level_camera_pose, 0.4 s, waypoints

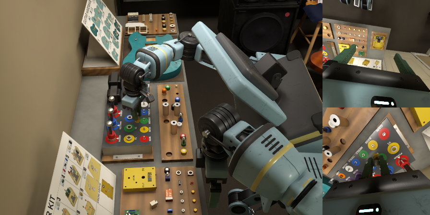R -119 950 1003, 1 100 0, -47 1 -88, 19. L 112 721 511, 0 100 0, -5 0 -100, 110. Base. Camera 1081, -1 67 74, 100 2 0
R470737501501600500453501412019 L528680378500600500495500400110 B500500500

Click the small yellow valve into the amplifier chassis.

R462742487501600500453500412010
